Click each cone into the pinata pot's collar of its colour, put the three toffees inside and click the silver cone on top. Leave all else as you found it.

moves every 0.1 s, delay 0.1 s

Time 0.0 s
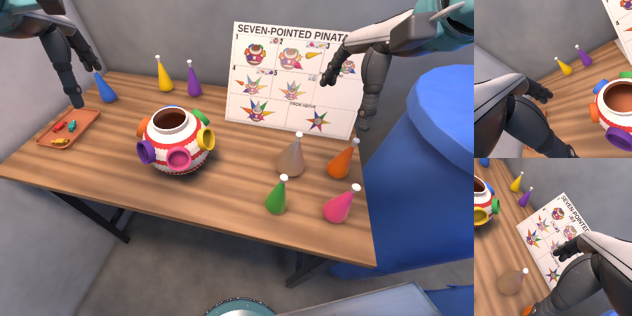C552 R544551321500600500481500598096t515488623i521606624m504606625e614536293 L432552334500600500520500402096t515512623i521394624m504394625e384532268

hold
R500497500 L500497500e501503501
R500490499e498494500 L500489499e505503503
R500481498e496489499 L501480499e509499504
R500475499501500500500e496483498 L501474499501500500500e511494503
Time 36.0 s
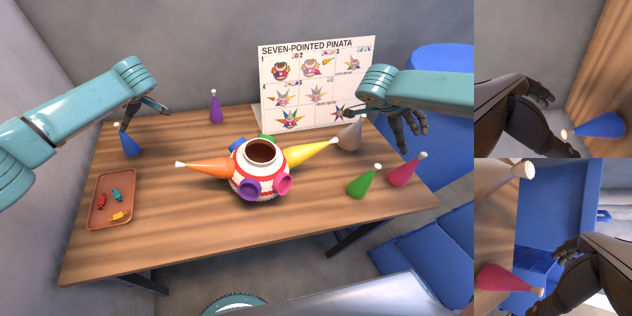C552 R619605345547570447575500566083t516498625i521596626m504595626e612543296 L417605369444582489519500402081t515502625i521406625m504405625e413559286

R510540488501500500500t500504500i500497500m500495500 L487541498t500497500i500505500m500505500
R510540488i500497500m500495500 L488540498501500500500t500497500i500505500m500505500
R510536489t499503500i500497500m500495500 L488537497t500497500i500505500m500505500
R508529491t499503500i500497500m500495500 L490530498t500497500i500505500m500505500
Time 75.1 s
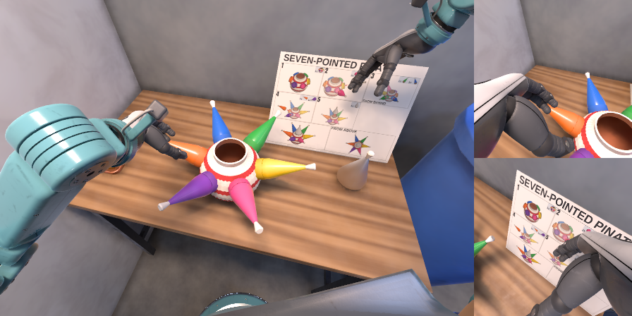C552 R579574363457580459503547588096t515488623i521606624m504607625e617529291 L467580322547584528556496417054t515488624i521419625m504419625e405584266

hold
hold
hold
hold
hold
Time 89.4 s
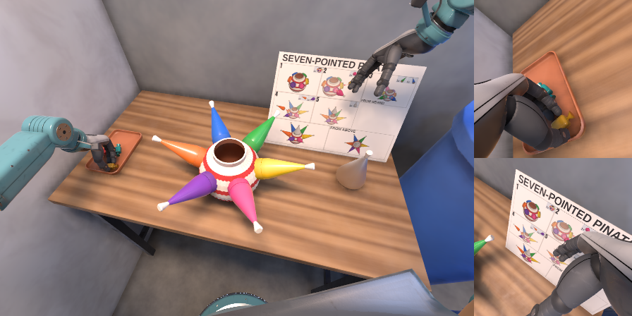C552 R579574363457581459503547588096t515488623i521606624m504607625e617529291 L395637351501598480506480402023t516474624i521438625m504435625e394574266

Lt499499500i500505500m500504500
Lt500501500i500500499m500504500
Li500499499m500504500
Lm500505500
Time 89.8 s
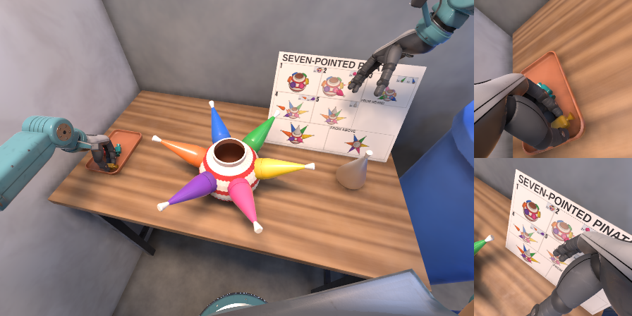C552 R579574363457580459503547588096t515488623i521606624m504607625e617529291 L395637351501598480506480402019t515474625i521440625m504440625e394574266

Lt500497500i500501500m499500500
Lt500491498i500504499m500500499
Lt501485496i499508498m500502498
Lt501483496i499510497m500505498
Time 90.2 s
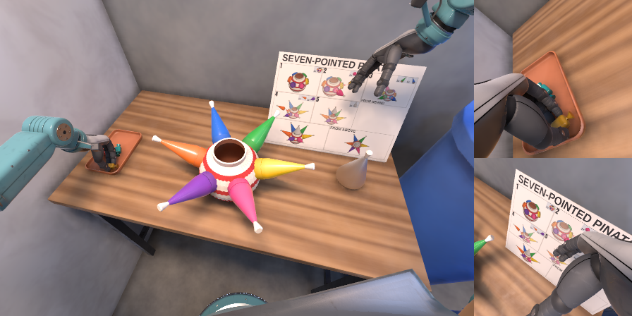C552 R579574363457580459503547588096t515488623i521606624m504607625e617529291 L395637351501598480506480402017t515472624i521440625m504440625e394574266

Lt501485496m500506498
hold
hold
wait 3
L500491500
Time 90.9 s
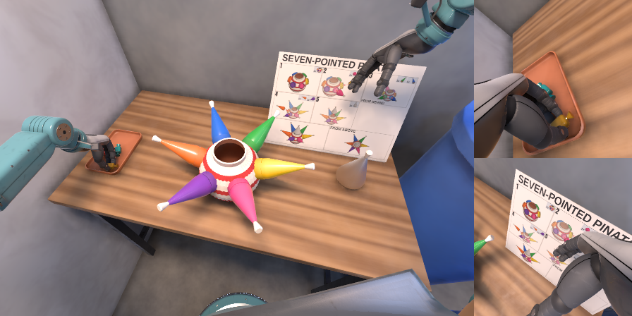C552 R579574363457580459503547588096t515488623i521606624m504607625e617529291 L395637351501598480506480402015t515471624i521440625m504440625e394574266

L501481500
L505470498500501500500
L512463495501503499500
L523462492503505498500
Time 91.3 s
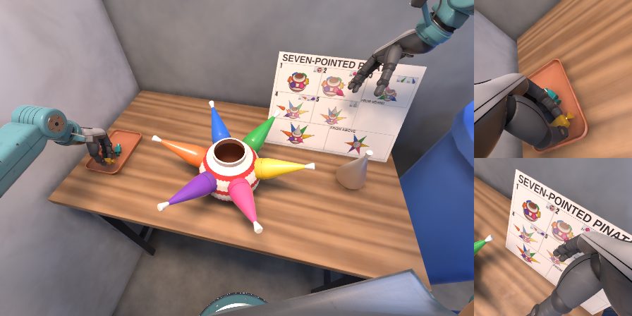C552 R579574363457580459503547588096t515488623i521606624m504607625e617529291 L396627351500598480505480402015t515471624i521440625m504440625e392572265

L533464489504506497500
L537466487504507497500
L538467487504508497500e491494493
L539468487504508496500
